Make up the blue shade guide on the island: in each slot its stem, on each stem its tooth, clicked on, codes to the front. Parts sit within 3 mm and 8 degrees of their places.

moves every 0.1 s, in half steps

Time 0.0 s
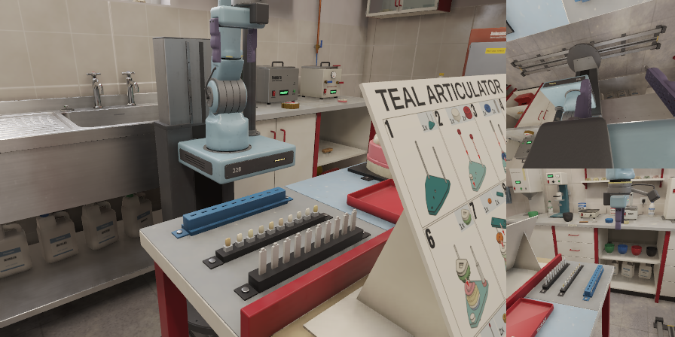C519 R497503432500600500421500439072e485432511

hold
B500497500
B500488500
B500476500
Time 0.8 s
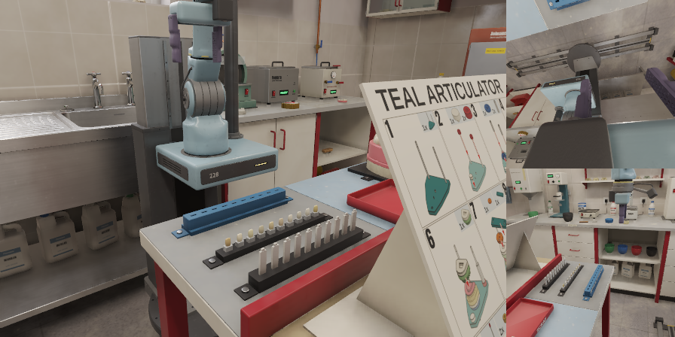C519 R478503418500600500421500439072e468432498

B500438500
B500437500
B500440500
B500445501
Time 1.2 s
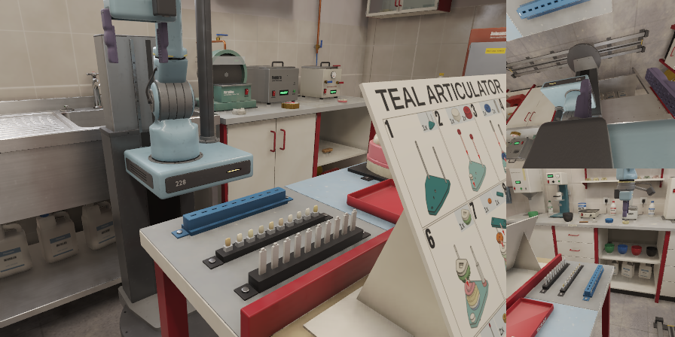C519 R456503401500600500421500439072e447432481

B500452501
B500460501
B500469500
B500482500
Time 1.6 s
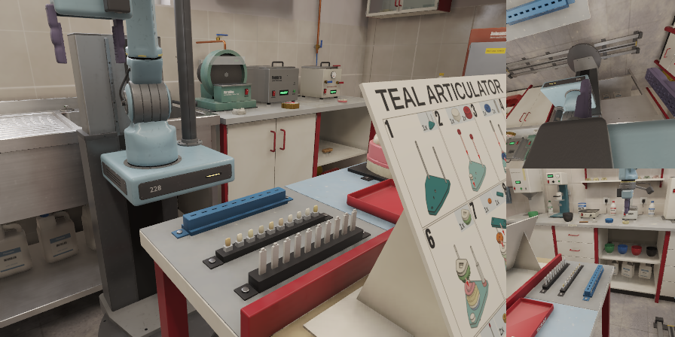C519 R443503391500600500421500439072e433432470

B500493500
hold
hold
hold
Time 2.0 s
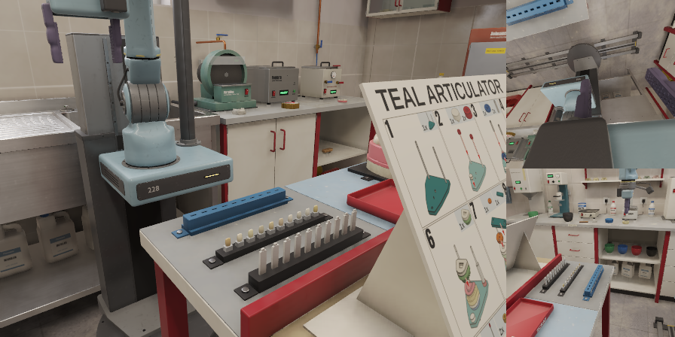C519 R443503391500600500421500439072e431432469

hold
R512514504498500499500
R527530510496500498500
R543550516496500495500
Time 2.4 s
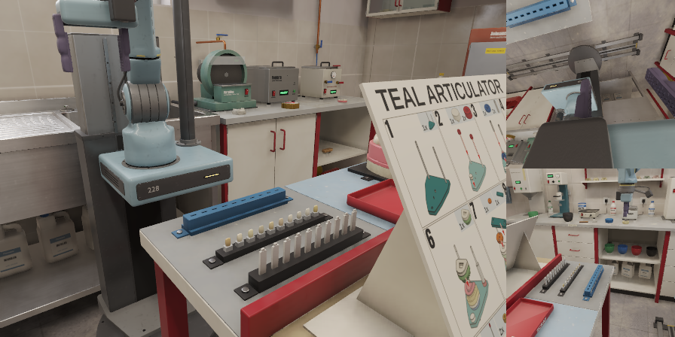C519 R447508392501600498421500439072e432432469

R555564520494500494500
R561572521494500494500
R563572522492500494500
R565574523490500493500
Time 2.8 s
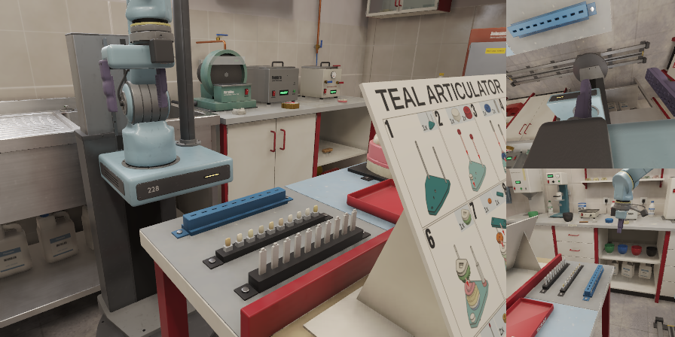C519 R461523397506600493421500439072e435432468

R565574523490500493500
R563574522492500494500
R561572521492500494500
R562572524492500494500
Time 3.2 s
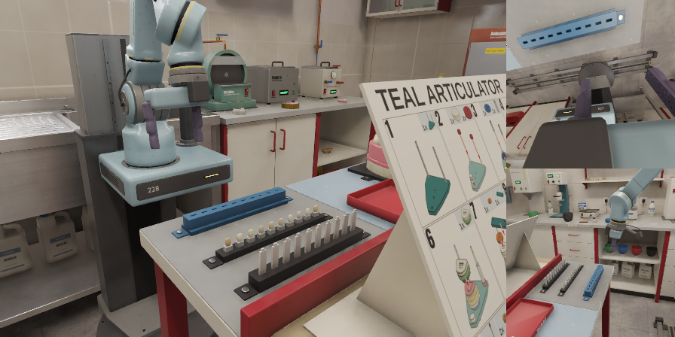C519 R473538401510599487421500439072e442434464

R560568523492500494500
R553562519492500494500
R543550514492500494500
R529534509494500494500
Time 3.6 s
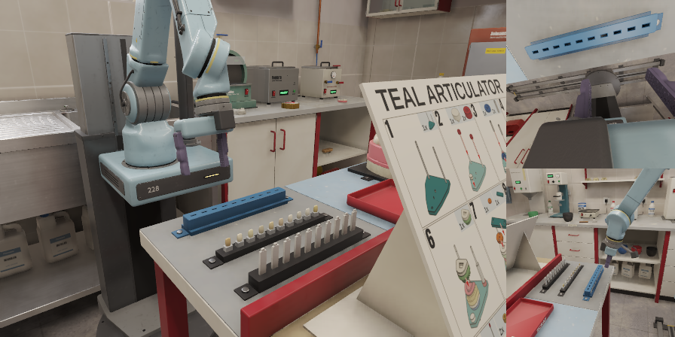C519 R485552405515597481421500439072e450438458

R520522506495500497500
R509508505
hold
R498500499
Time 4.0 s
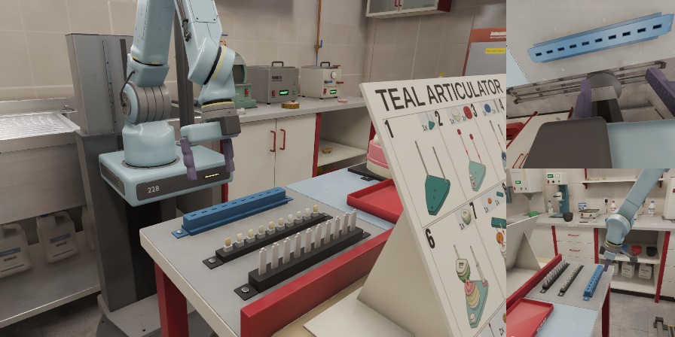C519 R487554406516597479421500439072e453439457

hold
R500500500
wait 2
R509504482499500497500
R522506462496500495500
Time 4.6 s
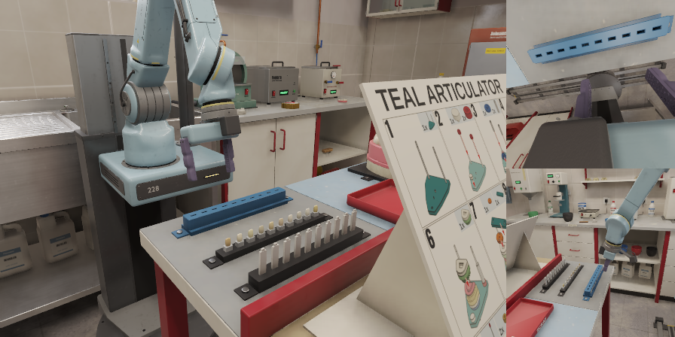C519 R488554404516596479421500439072e453440456

R535512437494500494500
R546514422492500494500
R549516413492502494500
R550514413492502494500
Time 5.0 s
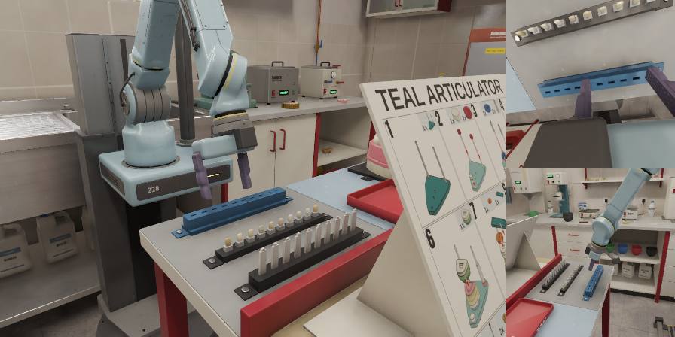C519 R495557391520595475421500439072e458446446

R543512423492500494500
R535510437490500493500
R525508457492502494500
R517504473493502496500
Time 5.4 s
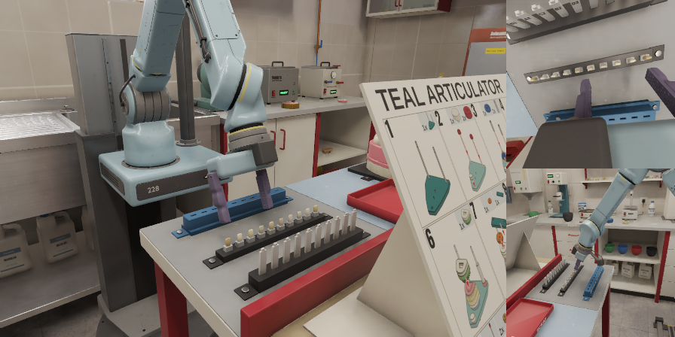C519 R505560375524592469420501440072e462453438

R507500486496500498500
R503500495
hold
hold
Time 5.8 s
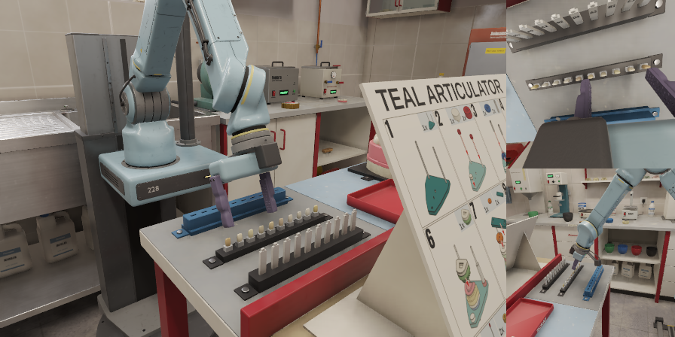C519 R506560373525591467420500439072e463454437

hold
hold
hold
R507496490500500500476
R518490475
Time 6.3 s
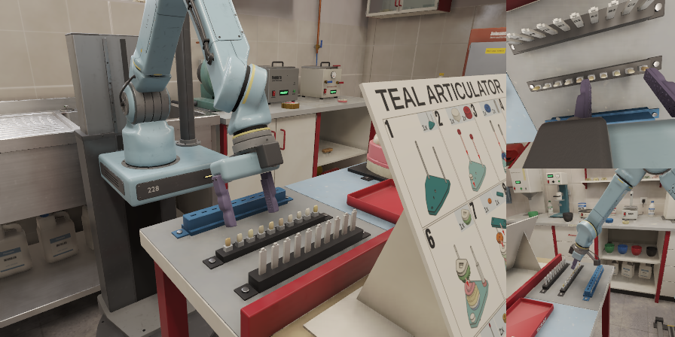C519 R507559371525591467420500440066e463454436

R530484461
R537478452
R536480453
R531482462
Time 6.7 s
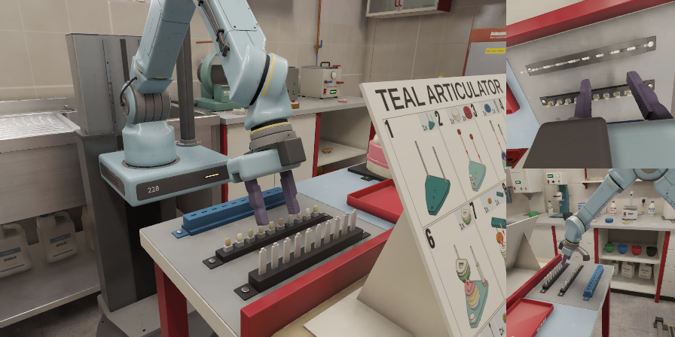C519 R514555362525591467420500439048e467458434

R523488474
R514492482499498502500
R505496491
R502498496500500500500
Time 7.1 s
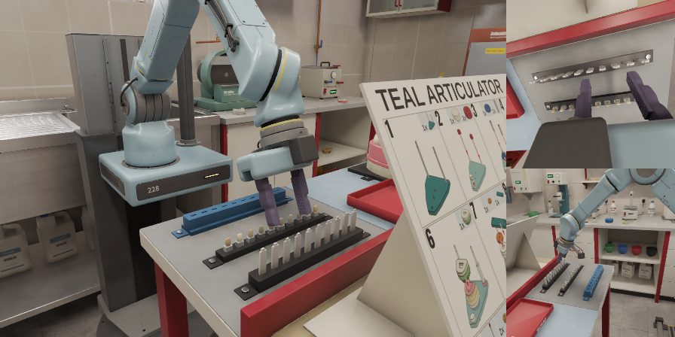C519 R517553358524591467421499439048e469460432

hold
hold
hold
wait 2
R501500498503512499466
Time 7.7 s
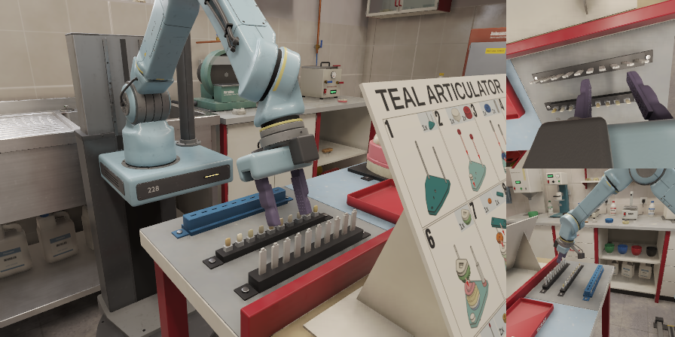C519 R517553358525591467421500439048e469461432

R502500496507526499500
R505502496510534498500
R504500493513540498500
R505500491514548499500
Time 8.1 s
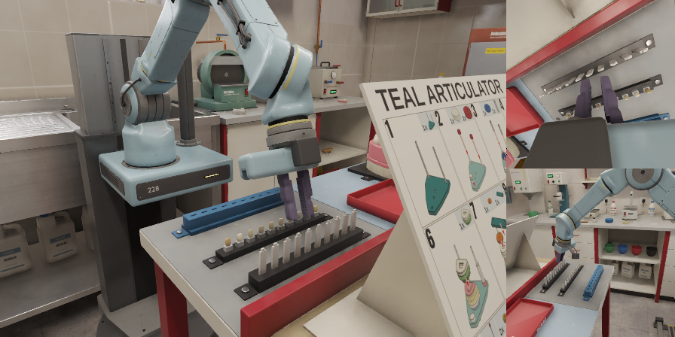C519 R517553357518593469408505460014e475463434

R507500490516552499500
R506500492517556498500
R505502491517560498500
R506504494517560498500
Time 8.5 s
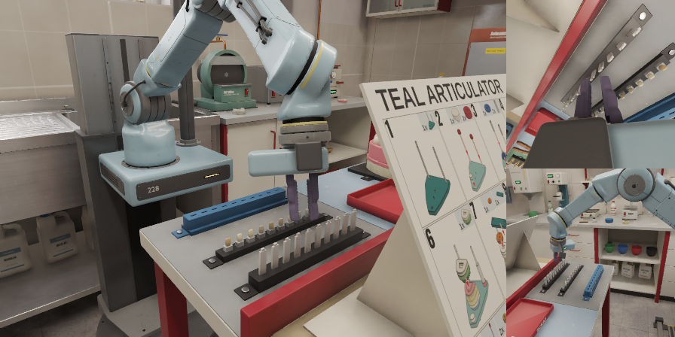C519 R519554355506597477401509509014e483470435

R505504496519562499500
R502504496517558498500
R502506496518558496500
R503508499517554498500
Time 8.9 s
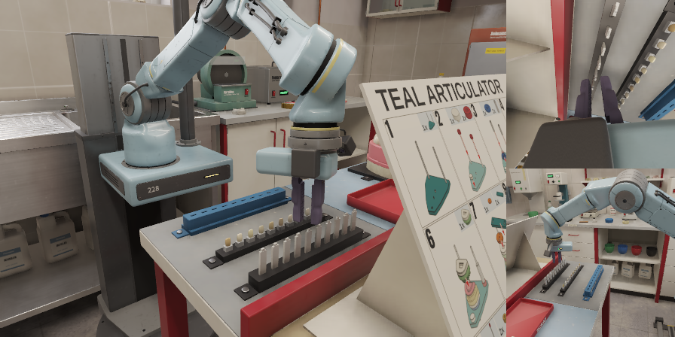C519 R519555355501599488415507552014e488477432

R500510500514552499500
R501508503513546498500
R499506502513536498500
R498504499510526498500
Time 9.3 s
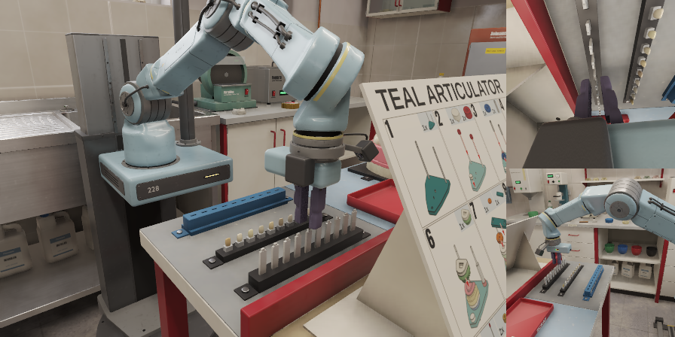C519 R519556355500600497433502574014e490483429

R500504500505516498500
R501502503503508499500
R502502501500502500500
hold
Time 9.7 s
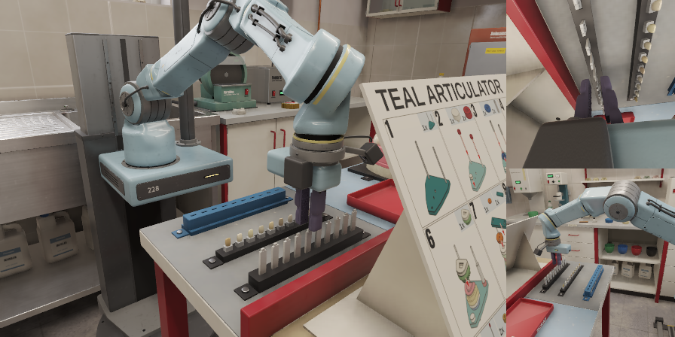C519 R519557355500600500440500580014e490484428

hold
hold
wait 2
R496508503
R494520506
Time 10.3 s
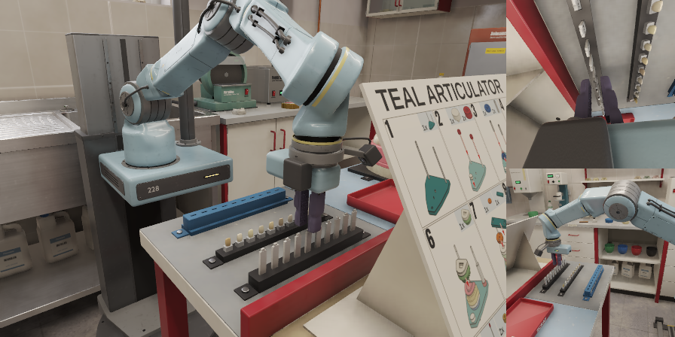C519 R519558355500600499439501580014e490484429

R494526506
R498526504
R498520504
R499514502
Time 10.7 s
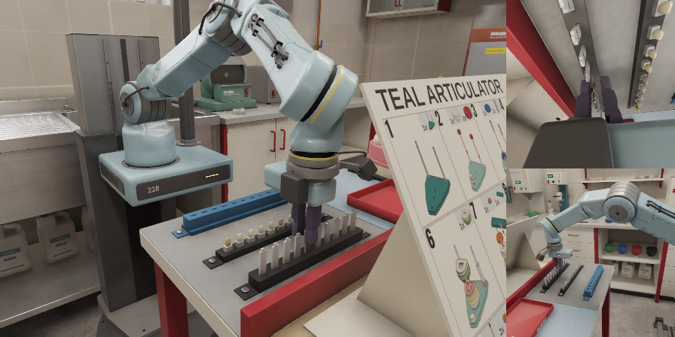C519 R519563356500600499439501580014e491485429

hold
hold
R497502501500500500486
hold
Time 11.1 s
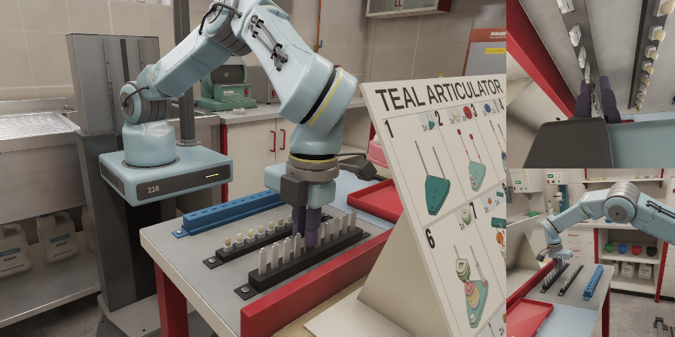C519 R519563356501600499439501579009e491485429

hold
hold
hold
hold
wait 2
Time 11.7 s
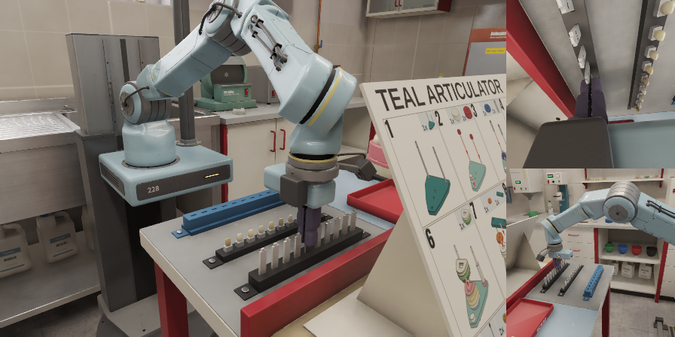C519 R518563356501600499439501579002e491485429

R497482501
R497464501
R494448503
R487448507
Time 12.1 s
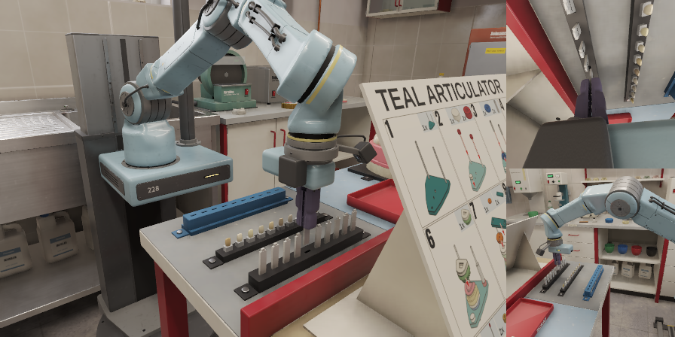C519 R517555357501600499439501580002e489482430

R474460515
R458476523
R440488532e485450533
R425496539
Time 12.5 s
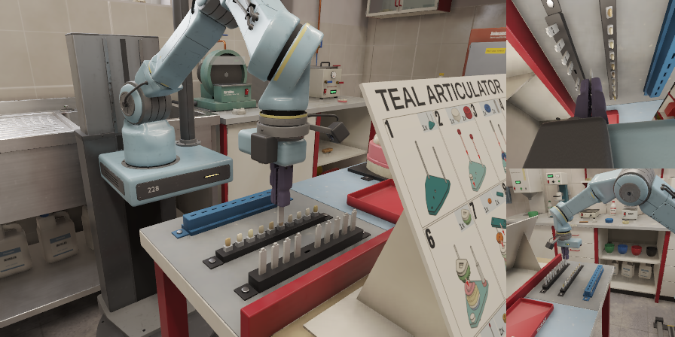C519 R509551361501600499439501580002e486472435

R418500545
R410498545
R412498546
R414500547
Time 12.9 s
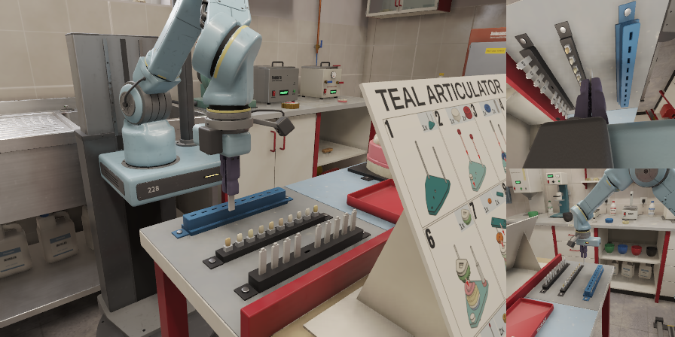C519 R488551373501600499439501579002e478460442

R421500542
R434502535
R449510527
R466520518
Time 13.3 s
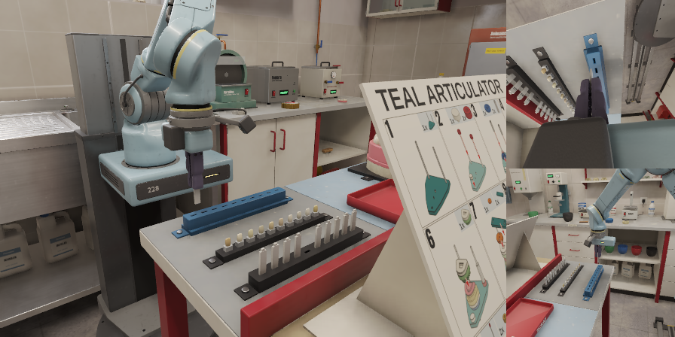C519 R475552380501600499439501579002e471453446

R485526508
R495524502
R500514500
R500504500
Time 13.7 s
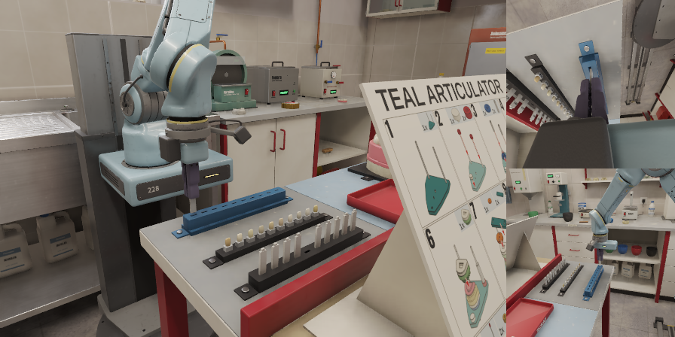C519 R473556380500600499439501579002e471454444

hold
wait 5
R499504497
R499506497
R501508498
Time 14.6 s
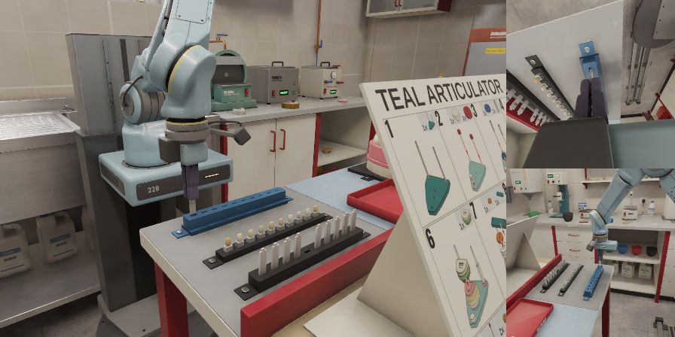C519 R473557380500600499439501580002e472454444

R500508500
R500510500
R499514502
R499514502
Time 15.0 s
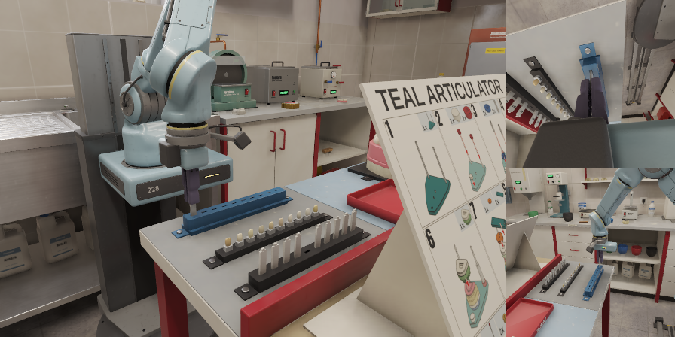C519 R474559380501600499439501579002e472455443

R499512502
R499512502
R499512502
R499510502
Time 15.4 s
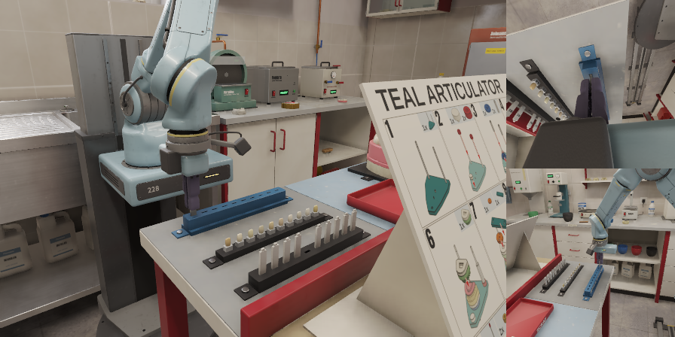C519 R474561380501600499439501579002e473456442

R499508502
hold
hold
R500500500500500500500
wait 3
R500500500500500500510
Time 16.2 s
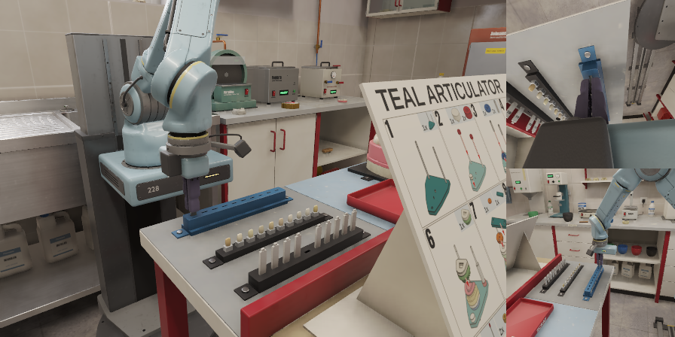C519 R474562380501600499439501579002e473456441

R500500500500500500508
hold
hold
hold
hold
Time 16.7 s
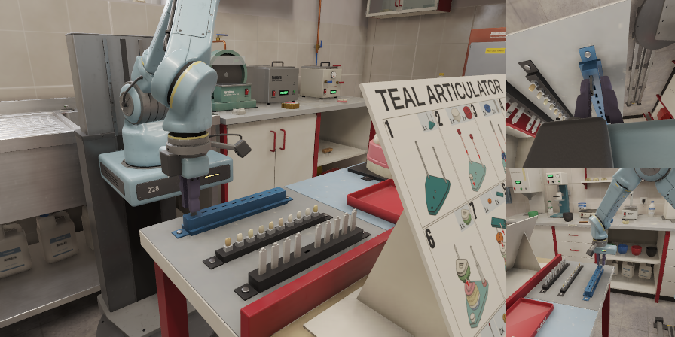C519 R474562380501600499439501579014e473456441

R500486500502500501500
R503472499
R506462497
R514460494
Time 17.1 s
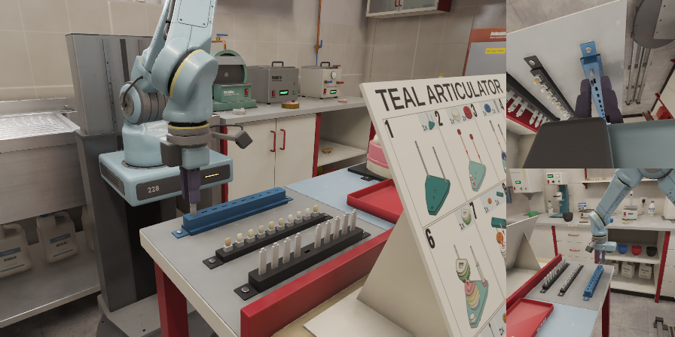C519 R474557379500600499439501579014e472455443

R535474489
R557488483
R578498476
R590500471
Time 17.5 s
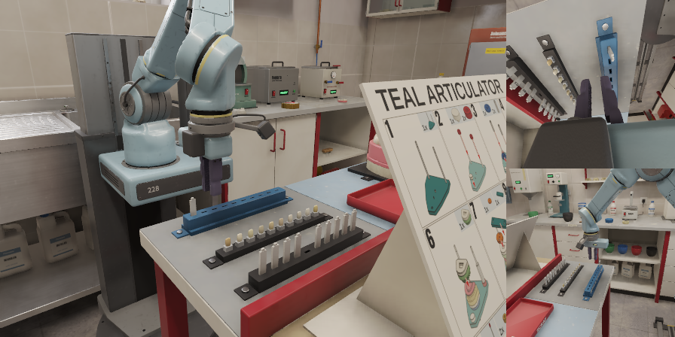C519 R486553376500600500439500579014e477457444

R596502469
R596502469
R594500468500500500500
R594500468
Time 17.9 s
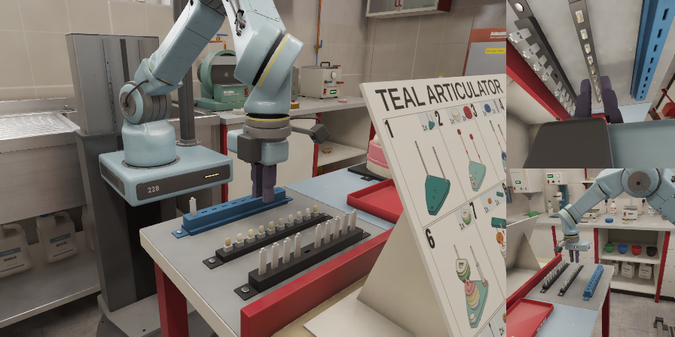C519 R506553369500600500439500579014e486468440

R589502473500500500500
R581502475
R566506478
R545510483
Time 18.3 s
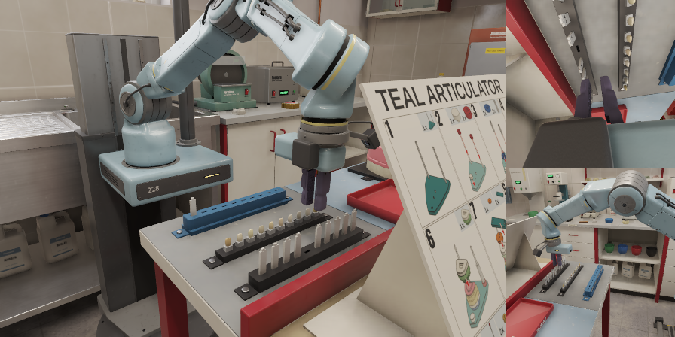C519 R524554363499600500439499579014e492480435

R523516492
R509518496
R504512497500500500500
hold
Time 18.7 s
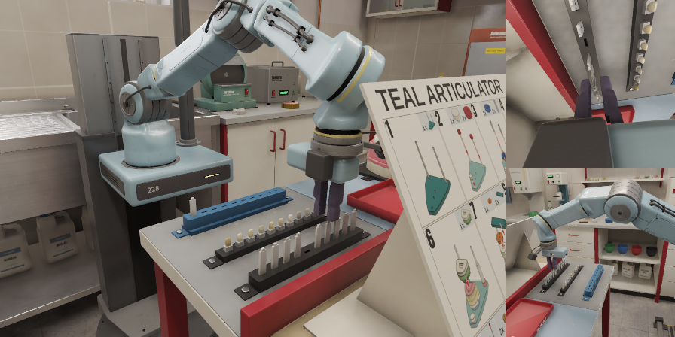C519 R527557362499600500439500579014e494484433

hold
hold
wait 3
R499510502
R499520502
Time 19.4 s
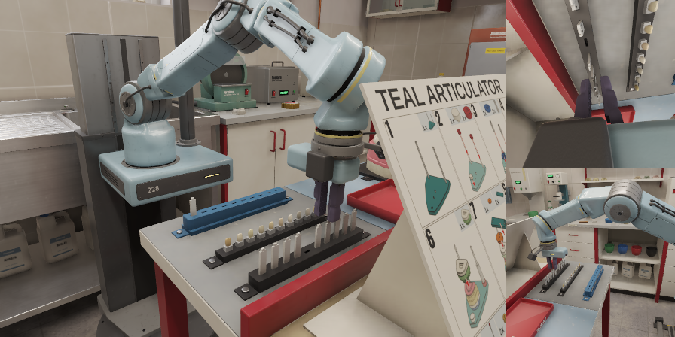C519 R527557362499600500439500579014e494484433

R499526502
R499524502
R499520502
R498514504
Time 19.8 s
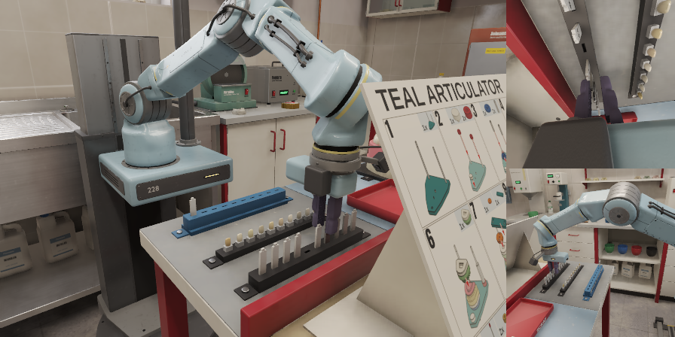C519 R527562362499600500439500579014e495486433

hold
hold
hold
R499502502500500500486
hold
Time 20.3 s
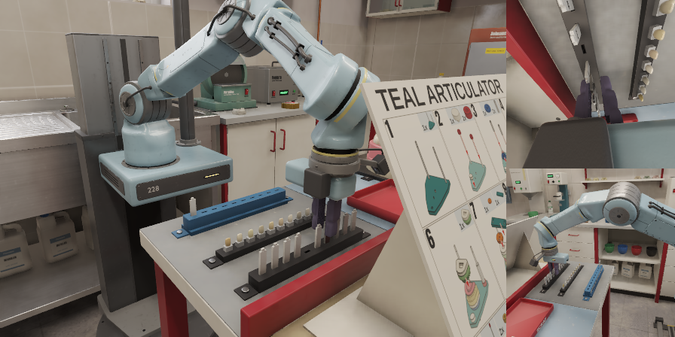C519 R527563363500600499439500579014e495486433

hold
hold
hold
hold
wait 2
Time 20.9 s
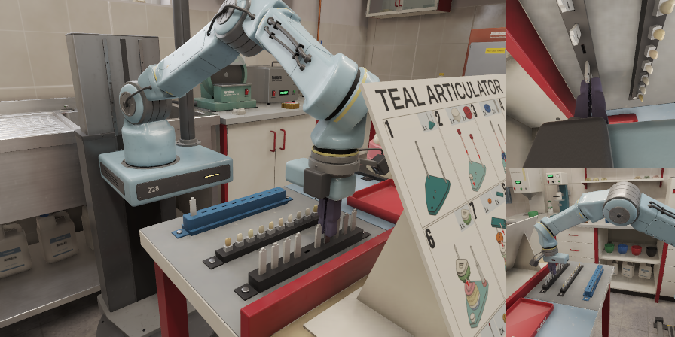C519 R527563363500600499439501579002e495486433

R497482501
R497462501
R492446502
R485446508
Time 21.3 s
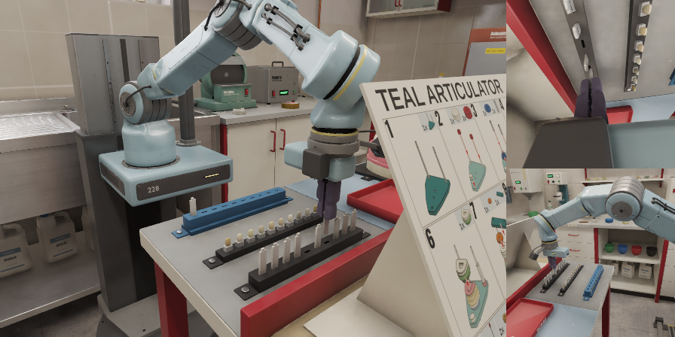C519 R526555363500600500439500579002e493482434

R470460514
R453478520
R431490527
R416496535
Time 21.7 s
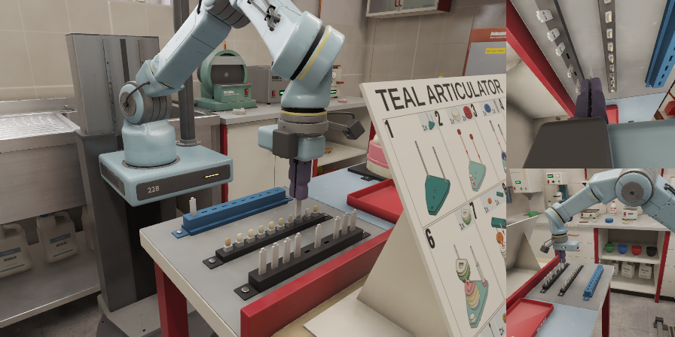C519 R516551367500600500439500579002e489472439

R410498538
R407500539e468448531
R410500538
R410500538
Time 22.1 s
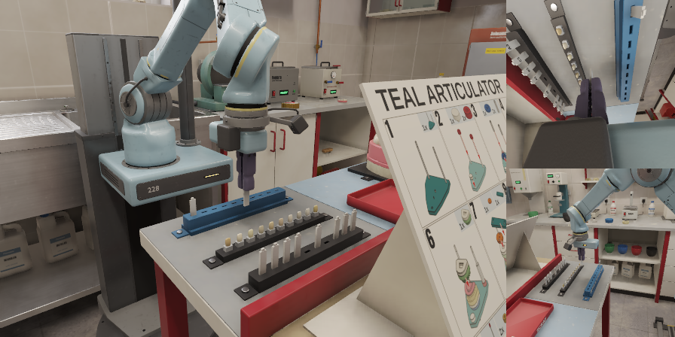C519 R494550377500600499439500579002e481460446

R414500534
R428502530
R445510523
R463520514
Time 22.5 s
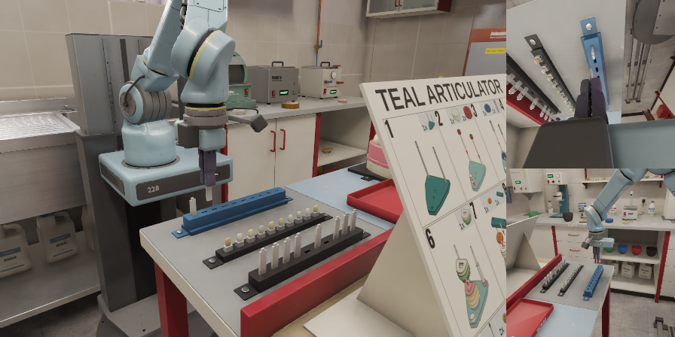C519 R479552383500600500439500579002e474453448

R481526506
R495524502
R499514502
hold
